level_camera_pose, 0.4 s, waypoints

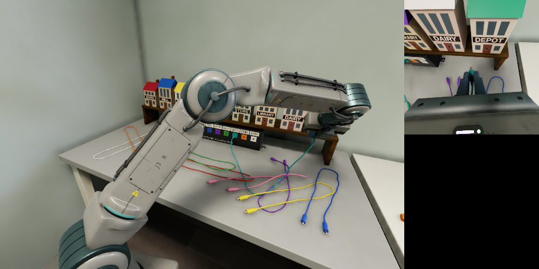R 399 268 579, 20 70 68, 96 0 -28, 10. Base. Camera 430, 0 43 90, 100 -1 0
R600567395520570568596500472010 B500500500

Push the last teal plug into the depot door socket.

R610568399532570564590499457000
